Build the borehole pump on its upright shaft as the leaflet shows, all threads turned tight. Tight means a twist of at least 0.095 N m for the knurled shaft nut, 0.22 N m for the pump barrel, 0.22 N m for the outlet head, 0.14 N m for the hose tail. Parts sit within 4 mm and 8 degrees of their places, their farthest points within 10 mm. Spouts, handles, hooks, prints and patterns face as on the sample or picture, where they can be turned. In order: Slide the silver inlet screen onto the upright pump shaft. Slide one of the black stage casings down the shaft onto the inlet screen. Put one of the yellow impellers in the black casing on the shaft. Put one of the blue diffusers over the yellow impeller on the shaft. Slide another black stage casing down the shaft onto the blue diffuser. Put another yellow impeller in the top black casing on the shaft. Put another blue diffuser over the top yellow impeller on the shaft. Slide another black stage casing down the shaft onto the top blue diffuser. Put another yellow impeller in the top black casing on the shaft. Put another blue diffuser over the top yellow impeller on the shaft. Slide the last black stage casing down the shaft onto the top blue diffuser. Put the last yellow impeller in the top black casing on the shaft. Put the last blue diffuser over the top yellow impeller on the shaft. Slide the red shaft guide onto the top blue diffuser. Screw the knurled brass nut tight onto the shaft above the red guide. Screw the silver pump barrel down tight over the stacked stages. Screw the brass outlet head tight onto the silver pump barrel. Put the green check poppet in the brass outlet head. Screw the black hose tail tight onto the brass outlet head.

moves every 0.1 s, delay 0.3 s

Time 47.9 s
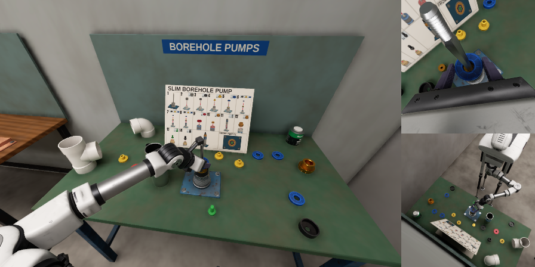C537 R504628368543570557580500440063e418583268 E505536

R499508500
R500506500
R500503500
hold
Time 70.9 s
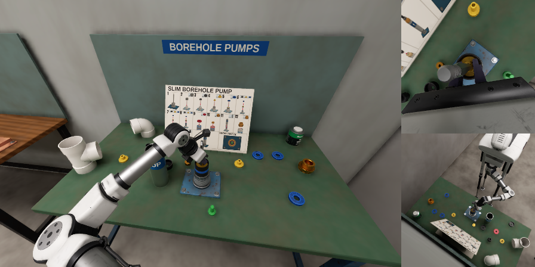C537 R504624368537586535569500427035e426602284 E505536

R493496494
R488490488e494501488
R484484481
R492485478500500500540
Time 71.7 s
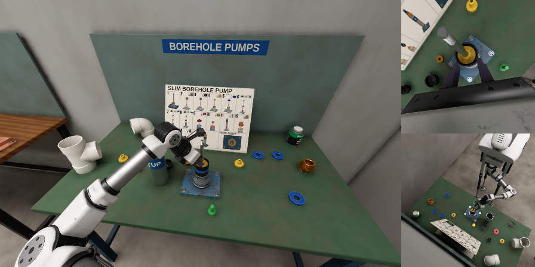C537 R500618360536586535569500428040e423600277 E505536

R551506483500500500500
R551506483
R552507484
R552509485e528499539
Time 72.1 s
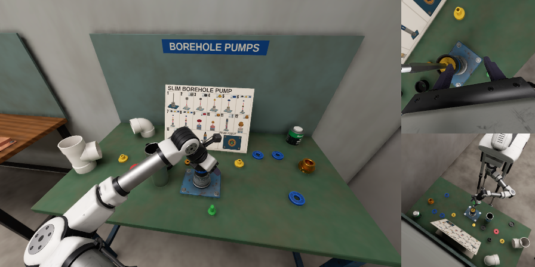C537 R521620351536586535569500427083e427599287 E505536

R552510487e531502539
R551512490
R551513493
R551515496
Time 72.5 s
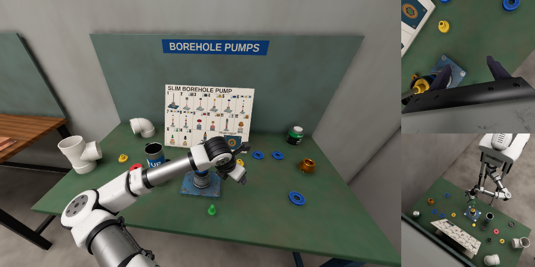C537 R543623345536587534569500427083e438597304 E505536

R551518498
R551520500
R550521503
R549521504
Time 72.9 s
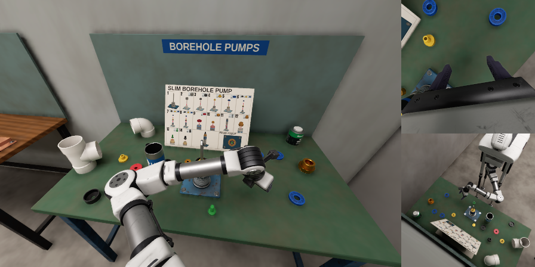C537 R563629344536587534569500427083e456598319 E505536

R549522505
R549522505
R549522505
R546522505
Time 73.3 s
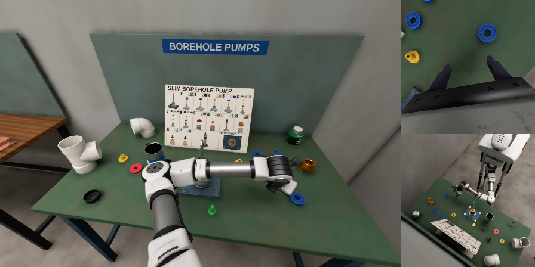C537 R587640346536587534569500427083e477601329 E505536

R540523505
R529521504
R514517503
R503511502
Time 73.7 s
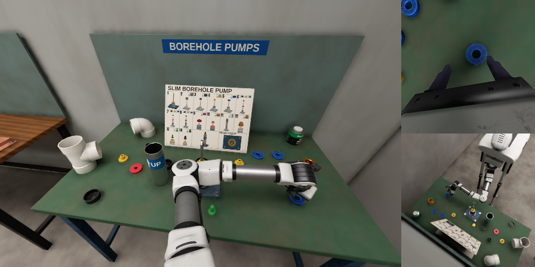C537 R605648348536587534569500427083e496604332 E505536

R499506501
hold
R500501500
hold
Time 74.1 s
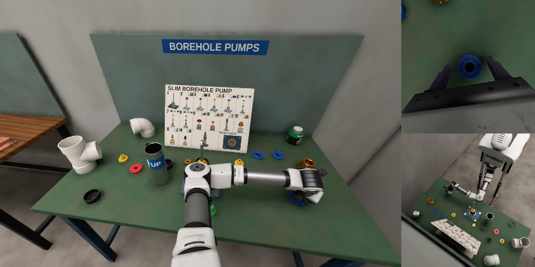C537 R611655349536587534569500427083e500607332 E505536

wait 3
R500504500
R500509500
R500511500
R500510500
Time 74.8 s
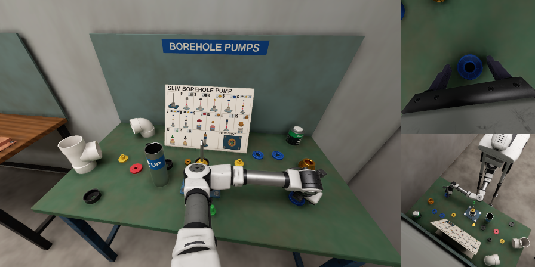C537 R611655349536587534569500427083e499607331 E505536

R500506500
hold
hold
R499500499500500500471
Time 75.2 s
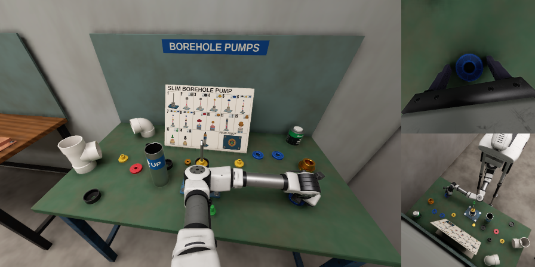C537 R611660349536587534569500427083e499609331 E505536

hold
R500500500
hold
hold
hold
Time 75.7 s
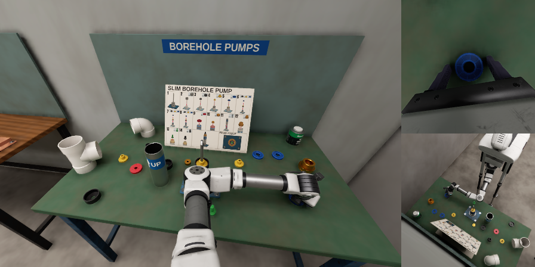C537 R611660348536587534569500427083e499609331 E505536

hold
hold
R499498499
R496493497
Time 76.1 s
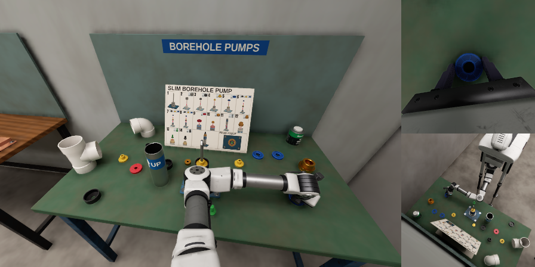C537 R611660348536587534569500427063e499609331 E505536

R492484493
R487473488
R480466488
R472464492500499500500
R466465499500498500500
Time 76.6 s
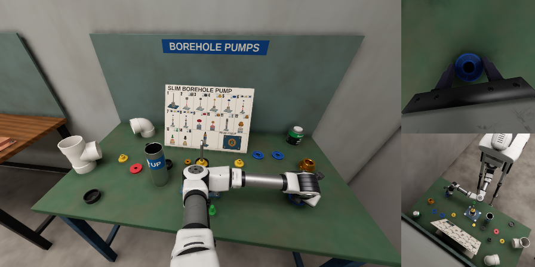C537 R608655346536587534569500427063e496607331 E505536

R461468507500498500500
R459471511500498500500
R458472513500498500500
R458472513500498501500
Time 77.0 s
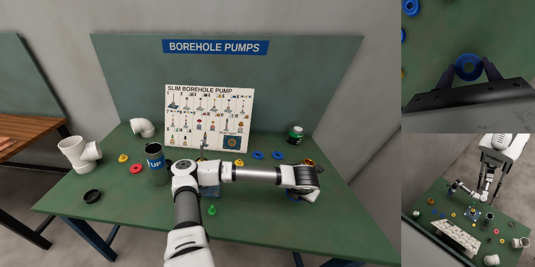C537 R596639344536586535570500428063e483600331 E505536

R458472513499498501500
R459472513499497500500e467492486
R459472513500497500500
R459473512
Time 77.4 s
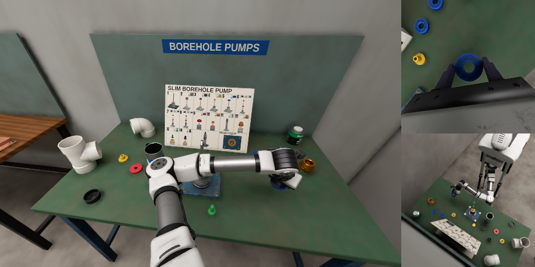C537 R577627349535586537572500430063e467595326 E505536

R459472512500498500500
R459472513500497500500
R458472513
R458472513500498501500
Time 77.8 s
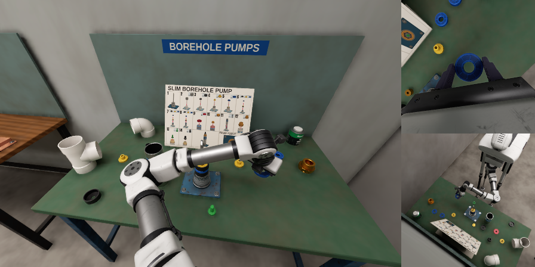C537 R559615354534586537574500433063e453591318 E505536

R459472513500497500500
R459472513500497500500e483494484
R459472513500498500500
R458475513500498500500
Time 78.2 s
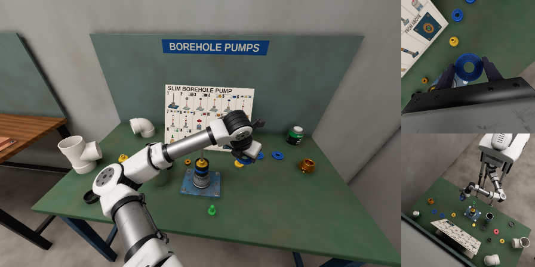C537 R539601360532586539577500436063e442587310 E505536

R455479513500498500500
R454487512500498500500
R456495511500498501500
R465500508
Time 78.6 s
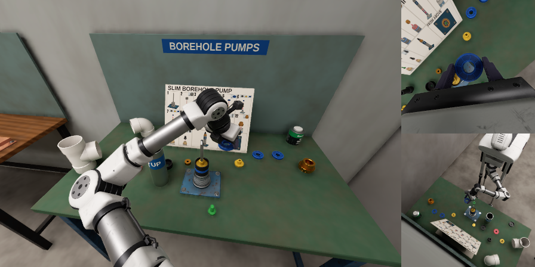C537 R520590365531586540579500438063e435585302 E505536

R477502505500499500500
R488502503
R495501501
R499501500
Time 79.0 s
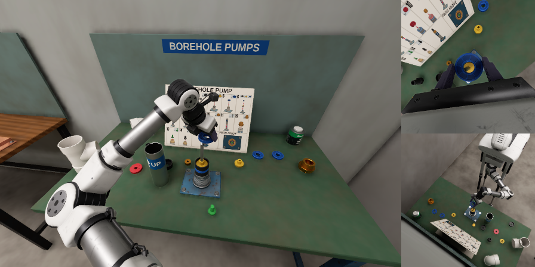C537 R506589368530587540580500440063e430587294 E505536

hold
hold
R501504501
R501509502
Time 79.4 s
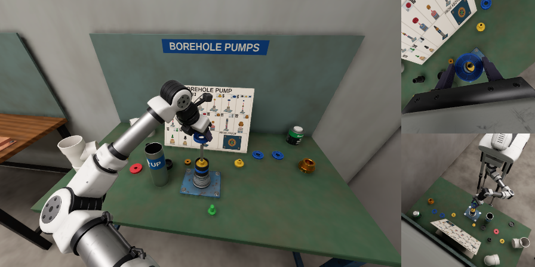C537 R503590368530586540580500440063e429587294 E505536

R501516502
R500521501
R500526500
R500530500e500522494
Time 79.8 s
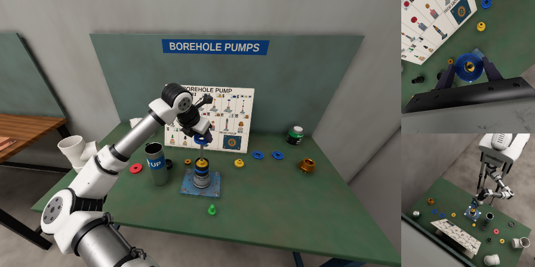C537 R504593369530586540580500440063e429589293 E505536

R500531500
R500531500
R500530500
R500529500
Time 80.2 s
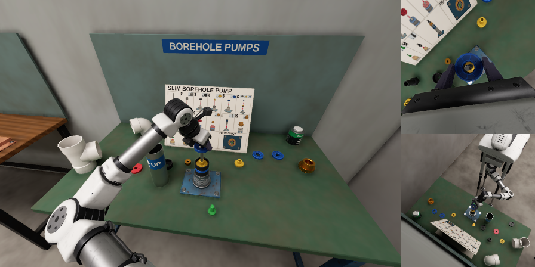C537 R504606369530586540580500440063e429598291 E505536

R500523500
R500516500
R500512500
R500510500
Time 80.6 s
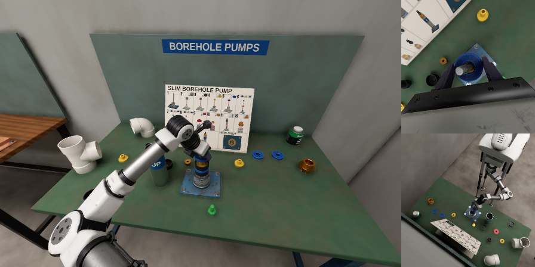C537 R504618369530586540580500440063e429605287 E505536

R500509500
R500507500
hold
R500502500
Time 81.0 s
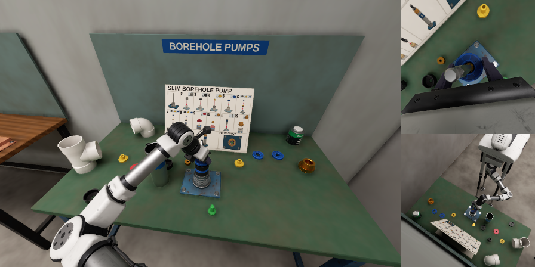C537 R504622369530586540580500440063e429608286 E505536

hold
hold
R500502500500500500518
hold
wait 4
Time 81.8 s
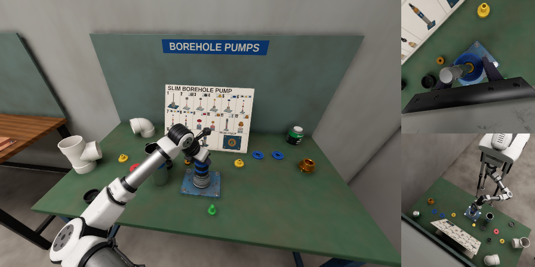C537 R504623369530586541580500440065e429609286 E505536

R498498497
R495495494
R489490487
R481485478
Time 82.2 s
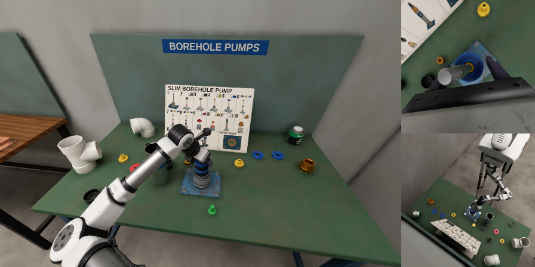C537 R503623368530586541580500440081e429609285 E505536

R471487474
R461496476e488508462
R454505479e491513457
R452511482e494514457
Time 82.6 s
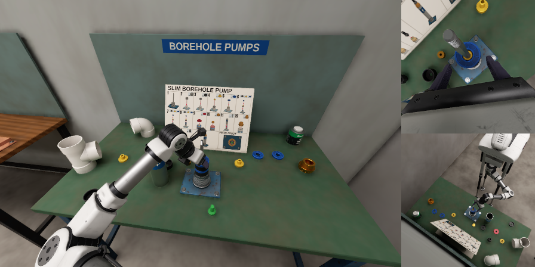C537 R496618360530586541580500440081e425608276 E505536

R452513484499500501500e496514459
R452514485
R451514485
R451513485
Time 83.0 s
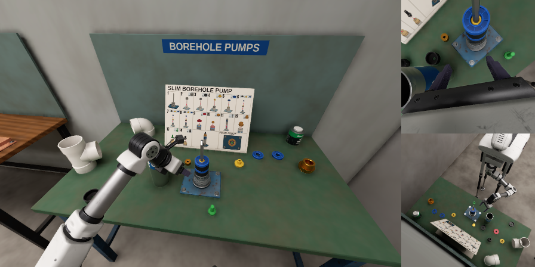C537 R473622351530586541580500440081e422614257 E505536

R451513487
R451514489
R450514491
R450513493
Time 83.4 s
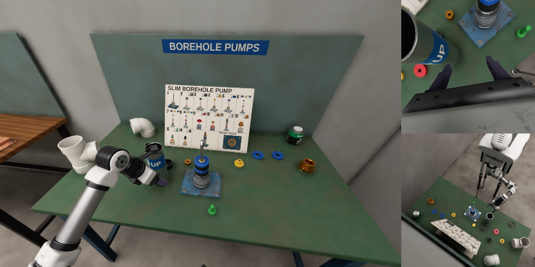C537 R455628345530586540580500440081e423618243 E505536

R450513496
R450513499
R449513502
R449513504e498497507
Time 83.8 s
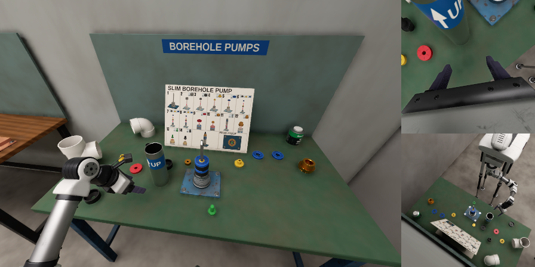C537 R433633342530586540580500440081e424619236 E505536

R450513505
R450513506
R450513506
R450513506
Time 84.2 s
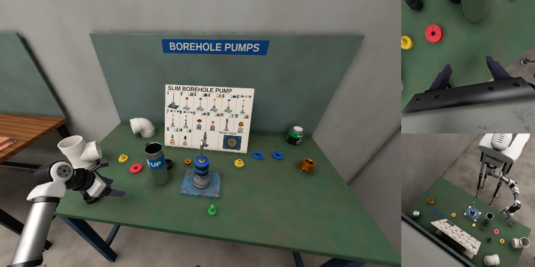C537 R408640343530586540580500440081e423617238 E505536

R452513506
R459515506
R471516505
R486515503
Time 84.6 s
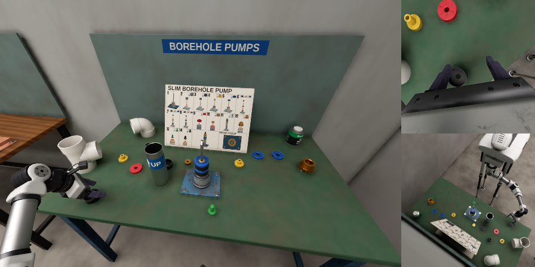C537 R387646344530586540580500440081e420612247 E505536

R496511501
hold
R500502500
hold
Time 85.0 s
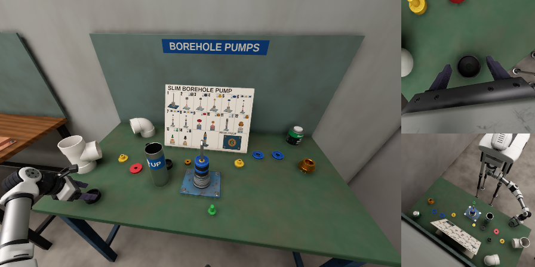C537 R382652345530587540580500440081e420610252 E505536

hold
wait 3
R499505501
R499511501
R499514501
